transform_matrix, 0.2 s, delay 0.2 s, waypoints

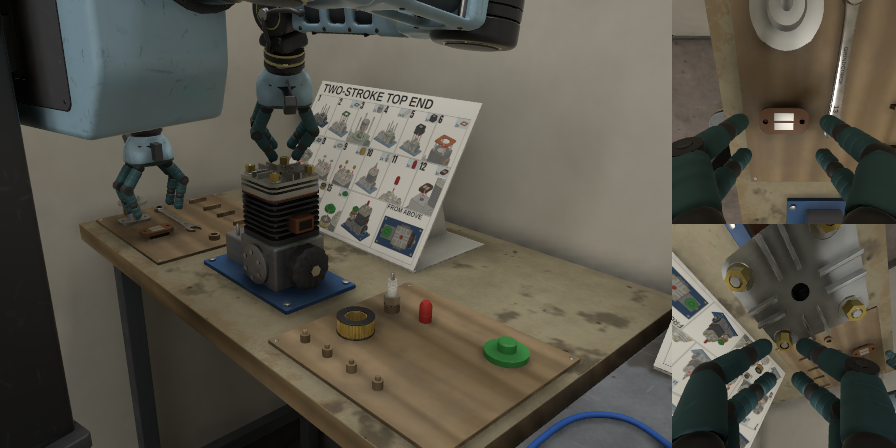R 418 82 199, 20 23 -95, -75 66 0, 21, tips 18 -18 131, 19 19 131, -19 15 131, -19 -15 131. L 359 360 63, 0 0 -100, 98 -21 0, 64, tips 18 40 131, 19 -40 131, -19 -40 131, -19 40 131. Base. Camera -278 -561 412, 74 57 -34, 61 -79 0
right matrix: -0.630 -0.751 0.198 0.418 -0.714 0.661 0.230 0.082 -0.303 0.004 -0.953 0.199; gripper: 0.021; thumb: 0.018 -0.018 0.131; index: 0.019 0.019 0.131; middle: -0.019 0.015 0.131; ring: -0.019 -0.015 0.131
left matrix: 0.207 0.978 0.001 0.359 0.978 -0.207 -0.003 0.360 -0.003 0.002 -1.000 0.063; gripper: 0.064; thumb: 0.018 0.040 0.131; index: 0.019 -0.040 0.131; middle: -0.019 -0.040 0.131; ring: -0.019 0.040 0.131
base: 0.000 0.000 0.000

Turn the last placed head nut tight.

right matrix: -0.105 -0.994 0.030 0.410 -0.944 0.109 0.310 0.086 -0.311 0.004 -0.950 0.199; gripper: 0.020; index: 0.019 0.018 0.131; middle: -0.019 0.017 0.131; ring: -0.019 -0.017 0.131
left matrix: 0.222 0.975 -0.004 0.359 0.975 -0.222 -0.002 0.360 -0.003 -0.004 -1.000 0.063
base: 0.001 0.000 0.000
